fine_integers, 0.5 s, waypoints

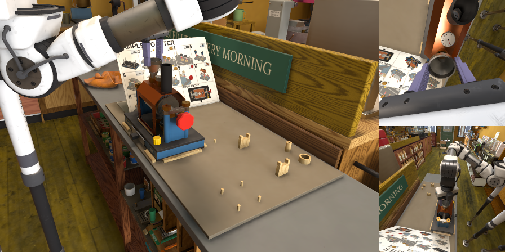R 502 306 263, 0 -1 -100, -69 -72 1, 54. Base. Camera 395 -601 494, 22 86 -46, 97 -24 2
50161,30596,26338,29091,-11691,13,5386,0,0,0

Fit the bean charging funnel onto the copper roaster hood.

50189,30606,24968,29094,-11698,15,4387,-9,0,0
